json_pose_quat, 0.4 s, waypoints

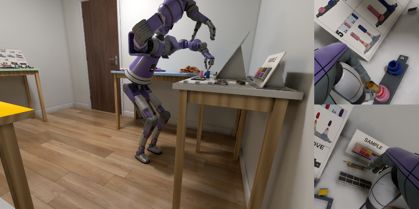R 562 -204 1076, 0 0 -100, 100 0 0, 96, tips 15 -12 123, 21 106 124, 4 106 125, -13 107 122. L 415 341 923, 0 0 -100, -95 31 -1, 8, tips 15 -29 124, 16 -61 126, 6 -43 72, -10 -40 63. Base. Camera 910 -1029 929, -60 76 -26, 78 62 2
{"right": {"position": [0.562, -0.204, 1.076], "rotation": [0.000, -0.707, -0.707, 0.002], "gripper": 0.096, "thumb": [0.015, -0.012, 0.123], "index": [0.021, 0.106, 0.124], "middle": [0.004, 0.106, 0.125], "ring": [-0.013, 0.107, 0.122]}, "left": {"position": [0.415, 0.341, 0.923], "rotation": [0.001, -0.588, 0.809, -0.003], "gripper": 0.008, "thumb": [0.015, -0.029, 0.124], "index": [0.016, -0.061, 0.126], "middle": [0.006, -0.043, 0.072], "ring": [-0.010, -0.040, 0.063]}, "base": [0.000, 0.000, 0.000]}

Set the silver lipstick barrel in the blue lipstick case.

{"right": {"position": [0.562, -0.203, 1.076], "rotation": [-0.001, -0.707, -0.707, 0.000]}, "left": {"position": [0.445, 0.352, 0.943], "rotation": [0.000, -0.588, 0.809, -0.002], "gripper": 0.026, "thumb": [0.015, -0.019, 0.124], "index": [0.015, -0.075, 0.125], "middle": [0.007, -0.043, 0.075], "ring": [-0.010, -0.040, 0.066]}, "base": [-0.001, 0.000, 0.001]}
